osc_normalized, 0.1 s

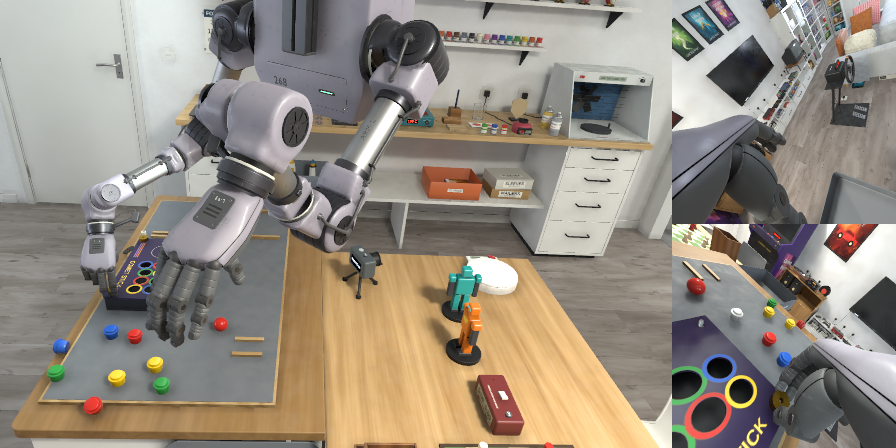R 368 -365 951, 0 0 -100, 65 76 0, 14, tips 11 32 123, 22 63 125, 5 61 125, -12 43 56, -28 40 51. L 589 255 1362, 0 0 -100, -100 0 0, 96, tips 15 12 123, 26 -105 124, 5 -106 125, -16 -106 122, -40 -102 103. Base. Camera 882 625 1723, -73 -48 -48, -58 81 7

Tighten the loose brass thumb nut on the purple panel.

[0.000, 0.000, 0.000, -0.004, -0.005, -0.041, 0.99, 0.008, -0.003, -0.005, 0.000, 0.000, 0.000, 0.000, 0.000, 0.000, 0.000, 0.000, 0.000, -0.002, 0.008, -0.004, 0.000, 0.000, 0.000, 0.000, 0.000, 0.000, -1.00, 0.000, 0.000, 0.000, 0.000, 0.000, 0.000, 0.000, 0.000, 0.000, 0.000, 0.000, 0.000, 0.000, 0.000, 0.000, 0.000, 0.000, 0.000]
